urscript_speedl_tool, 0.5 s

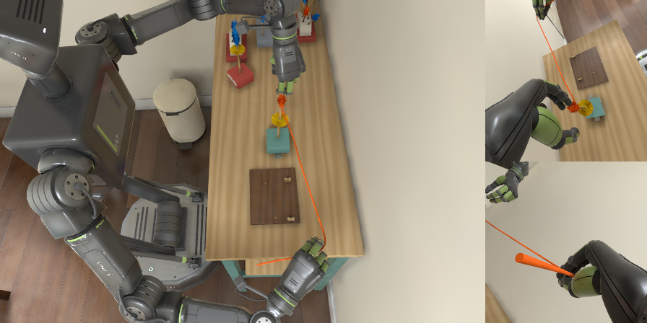R 117 837 223, 58 44 68, 29 -90 34, 0, tips 15 43 124, 23 49 125, 6 48 125, -10 43 56, -22 42 51. L 43 722 655, -12 94 33, -28 -35 90, 40, tips 15 -19 124, 24 -74 125, 7 -74 125, -10 -40 66, -21 -39 60. Base. Camera 1056, -7 87 48, 100 8 0

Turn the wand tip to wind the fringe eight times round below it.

speedl(in_tool([0.000, 0.000, 0.000, 0.00, 0.00, 0.00]), a=5) # right
rq_move(255) # right
set_thumb([0.000, 0.000, 0.000]) # right
set_index([0.000, 0.000, 0.000]) # right
set_middle([0.000, 0.000, 0.000]) # right
set_ring([0.000, 0.000, 0.000]) # right
set_little([0.000, 0.000, 0.000]) # right
speedl(in_tool([-0.010, -0.045, 0.007, 0.00, -0.24, 0.63]), a=5) # left
rq_move(146) # left
set_thumb([0.000, 0.000, 0.000]) # left
set_index([0.000, 0.000, 0.000]) # left
set_middle([0.000, 0.000, 0.000]) # left
set_ring([0.000, 0.000, 0.000]) # left
set_little([0.000, 0.000, 0.000]) # left
set_base([0.000, 0.000, 0.000])
